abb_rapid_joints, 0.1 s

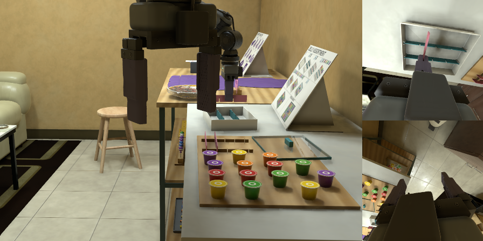R joints 82 25 -107 65 -69 2 131, 578 -213 278, 0 0 -100, 0 -100 0, 94. L joints -43 3 76 73 -64 -42 37, -158 568 89, 0 0 -100, 82 -57 0, 1. Torso joints 680. Base. Camera 1000 -517 389, -78 58 -24, 60 80 1
T_ROB_R: MoveAbsJ [81.8,24.6,-106.9,64.5,-68.6,1.9,131.4], vmax, fine, tool0;
T_ROB_R: g_MoveTo 94.0;
T_ROB_L: MoveAbsJ [-43.0,2.8,76.5,73.1,-64.0,-41.5,37.3], vmax, fine, tool0;
T_ROB_L: g_MoveTo 1.1;
Set_torso [679.5];
Set_base [0.0,0.0,0.0];

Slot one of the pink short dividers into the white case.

T_ROB_L: MoveAbsJ [-42.8,4.1,77.0,70.5,-63.0,-41.4,37.8], vmax, fine, tool0;
T_ROB_L: g_MoveTo 0.1;
Set_base [-0.1,-0.1,0.0];
